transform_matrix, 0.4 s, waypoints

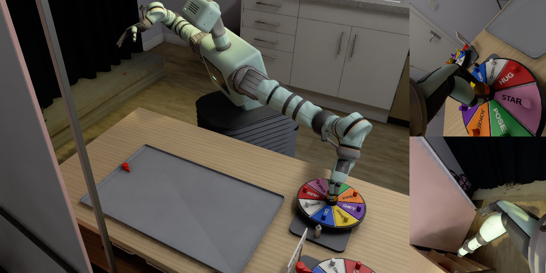R 470 -286 211, 61 68 -42, 58 -74 -34, 81, tips 13 -10 103, 18 89 104, 3 90 105. L 160 778 75, 0 -1 -100, -76 -65 1, 14, tips 13 -21 104, 12 -60 105, 5 -36 56. Base. Camera 824 1358 881, -33 -74 -59, -91 42 -2
right matrix: 0.539 0.585 0.606 0.470 0.037 -0.736 0.676 -0.286 0.841 -0.342 -0.419 0.211; gripper: 0.081; thumb: 0.013 -0.010 0.103; index: 0.018 0.089 0.104; middle: 0.003 0.090 0.105
left matrix: 0.652 -0.758 0.000 0.160 -0.758 -0.652 -0.012 0.778 0.009 0.008 -1.000 0.075; gripper: 0.014; thumb: 0.013 -0.021 0.104; index: 0.012 -0.060 0.105; middle: 0.005 -0.036 0.056
base: 0.000 0.000 0.000

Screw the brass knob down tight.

right matrix: 0.539 0.584 0.606 0.470 0.037 -0.736 0.676 -0.286 0.841 -0.343 -0.418 0.211
left matrix: 0.027 -1.000 -0.003 0.160 -1.000 -0.027 0.000 0.778 0.000 0.003 -1.000 0.076; gripper: 0.016; thumb: 0.013 -0.020 0.104; index: 0.012 -0.062 0.105; middle: 0.005 -0.036 0.057
